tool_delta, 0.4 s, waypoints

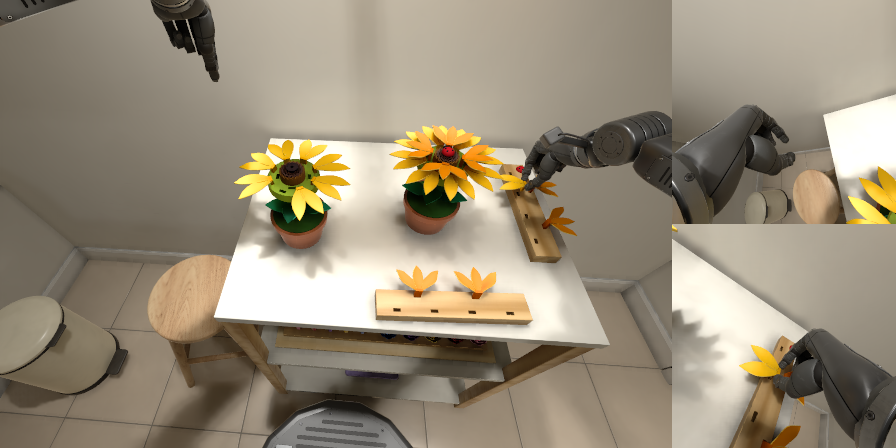R 421 494 498, -9 100 0, 7 0 100, 2, tips 15 33 124, 16 58 126, 7 43 73, -10 40 64, -21 39 58. L -213 265 544, 0 100 0, 27 0 -96, 8, tips 15 -31 125, 16 -63 126, 7 -44 74, -10 -41 66, -21 -39 59. Base. Head 5 49. Camera 1359, 0 79 61, 100 1 0

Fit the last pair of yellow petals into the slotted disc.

R564482360503501467498t500502500i500498500m500500500r500500500l500500500 L500500500500500500499t500500500i500500500m500500500r500500499l500500500 B500500500
